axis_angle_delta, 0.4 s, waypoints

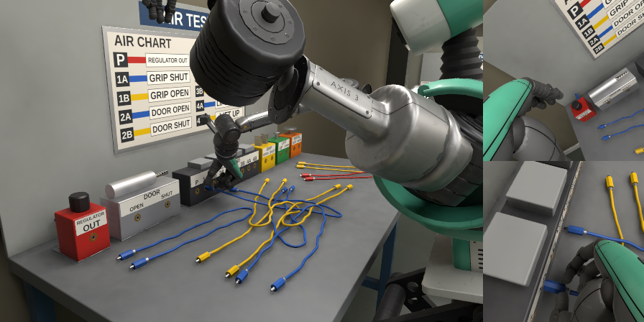R 661 -46 47, 44 28 -85, -7 -93 -35, 6, tips 17 32 106, 18 61 109, 7 45 62, -10 43 56, -22 42 51. L 471 239 487, 0 0 -100, -100 0 0, 96, tips 15 12 123, 21 -106 124, 4 -106 125, -13 -107 122, -28 -104 102. Base. Camera 39 727 404, 54 -80 -27, -83 -56 0

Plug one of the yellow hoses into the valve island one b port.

right position: -6.3 -2.1 3.6; rotation: -0.28 0.24 -0.93 5.1; gripper: 2.1; thumb: -0.1 -1.0 0.0; index: -0.1 1.2 -0.2; middle: 0.0 -0.1 0.8; ring: 0.0 -0.2 0.5; little: 0.0 -0.2 0.4
left position: -0.1 0.0 0.1; rotation: 0.16 -0.99 -0.02 0.1
base: 0.0 0.0 0.0
